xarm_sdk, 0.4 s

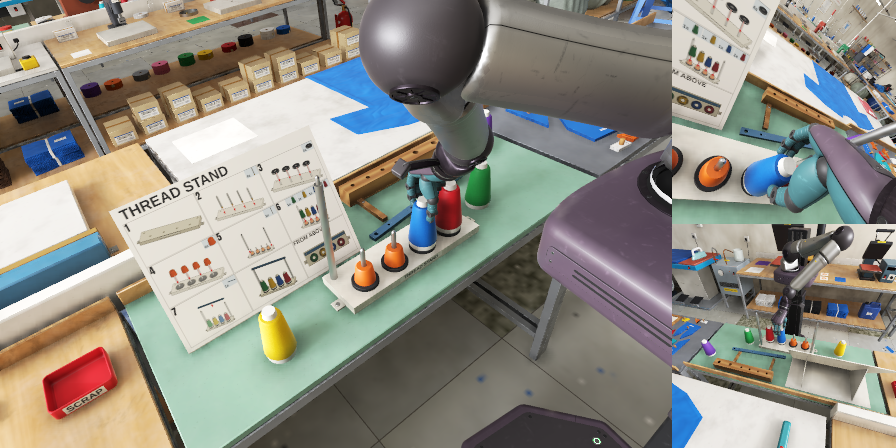R 457 100 125, 0 1 -100, 98 -18 0, 43, tips 15 16 124, 24 73 125, 6 74 126, -11 43 56, -22 42 51. Base. Camera -110 528 690, 71 -29 -64, -46 -88 -11
arm.set_servo_cartesian([456.8, 100.0, 124.6, -180.0, -0.6, 79.4])
arm.set_gripper_position(379)
arm.move_thumb(15.1, 15.7, 124.4)
arm.move_index(23.9, 73.3, 125.3)
arm.move_middle(6.3, 73.8, 125.5)
arm.move_ring(-10.5, 42.7, 56.0)
arm.move_little(-22.0, 41.5, 50.9)
base.move(0.0, 0.0, 0.0)

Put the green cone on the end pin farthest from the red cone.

arm.set_servo_cartesian([453.6, 88.7, 175.8, -179.9, -0.5, 79.9])
arm.set_gripper_position(509)
arm.move_thumb(14.9, 10.5, 124.5)
arm.move_index(23.9, 83.6, 125.3)
arm.move_middle(6.3, 83.0, 125.6)
arm.move_ring(-10.5, 40.4, 62.3)
arm.move_little(-21.1, 39.3, 56.1)
base.move(0.0, 0.1, 0.0)
